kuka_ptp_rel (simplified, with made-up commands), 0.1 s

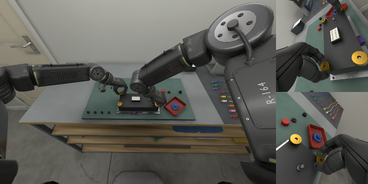R joints 116 3 -137 100 107 -81 168, 459 -101 89, 0 0 -100, 2 -100 0, 18, tips 13 24 104, 20 52 105, 5 56 106, -9 36 47, -18 35 43. L joints 97 42 -114 97 106 -35 -22, 535 99 88, 0 1 -100, -40 92 1, 19, tips 11 -24 104, 19 -56 105, 6 -54 105, -9 -36 47, -18 -35 42. Torso joints 738. Base. Head 0 49. Camera 135 1 556, 66 0 -75, 0 -100 0

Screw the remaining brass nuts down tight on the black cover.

R: PTP_REL {A1 0.08, A2 0.08, A3 -0.01, A4 -0.01, A5 0.02, A6 -0.03, A7 -0.13}
R: GRIP(19.3)
R: SET_thumb({thumb_x -0.1, thumb_y -1.3, thumb_z 0.1})
R: SET_index({index_x 0.0, index_y 1.7, index_z 0.1})
R: SET_middle({middle_x 0.0, middle_y 1.3, middle_z 0.1})
L: PTP_REL {A1 2.71, A2 -0.61, A3 -3.63, A4 2.94, A5 -11.52, A6 2.28, A7 18.96}
L: GRIP(20.1)
L: SET_thumb({thumb_x -0.6, thumb_y 1.7, thumb_z 0.0})
L: SET_index({index_x 0.1, index_y -1.4, index_z 0.0})
L: SET_middle({middle_x 0.0, middle_y -1.5, middle_z 0.1})
